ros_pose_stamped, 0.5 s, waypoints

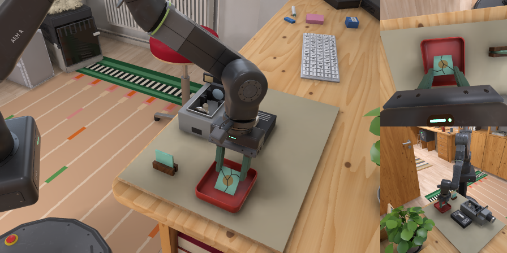R 615 -216 56, -10 -9 -99, -68 73 0, 49. Base. Camera 366 -717 642, 22 74 -63, 95 -30 -2
pose: {position: {x: 0.6147, y: -0.2158, z: 0.0561}, orientation: {x: 0.367, y: -0.928, z: 0.025, w: 0.064}}
gripper: {position: 0.0492}
base: {forward: 0.0000, left: 0.0000, turn_left: 0.000}

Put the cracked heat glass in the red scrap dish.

pose: {position: {x: 0.6184, y: -0.2122, z: 0.0321}, orientation: {x: 0.369, y: -0.930, z: -0.001, w: 0.001}}
gripper: {position: 0.0599}
base: {forward: 0.0000, left: -0.0002, turn_left: 0.000}
